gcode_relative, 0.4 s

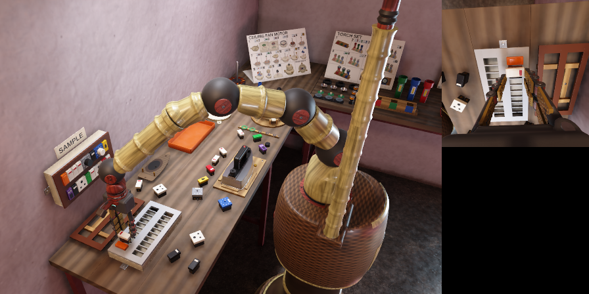R 637 392 92, 0 0 -100, 100 0 0, 43. Base. Camera -47 1026 1122, 35 -72 -61, -90 -44 0

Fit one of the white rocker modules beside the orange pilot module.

G91 G1 X0.5 Y0.4 Z-17.7 A0.0 B0.0 C0.0 S33.1
